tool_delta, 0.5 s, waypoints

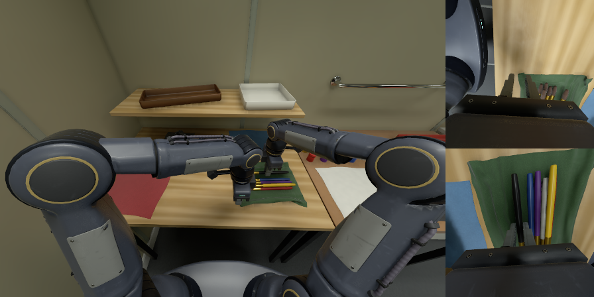R 196 516 418, 0 100 0, 2 0 -100, 14. L 54 482 274, -1 100 0, 0 0 100, 24. Base. Head 0 42. Camera 549, 0 67 74, 100 0 0

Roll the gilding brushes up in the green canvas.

R499521497500500500497 B500500500 E500500
